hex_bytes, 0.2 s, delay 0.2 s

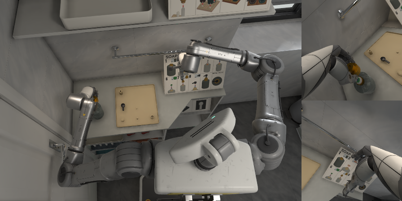R 161 1026 662, 0 100 0, 0 0 100, 104, tips 9 -10 133, 25 112 135, 7 113 135, -11 113 131. L -340 1173 541, 1 100 0, -11 0 -99, 35, tips 14 -24 134, 26 -76 135, 7 -75 135, -11 -46 61. Camera 1388, 0 91 41, 100 0 0

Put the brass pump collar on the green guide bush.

8018048038008008000008008008008008008008008008008008008007D98188207F880D7C7CC5800800800800800800800800800800800800
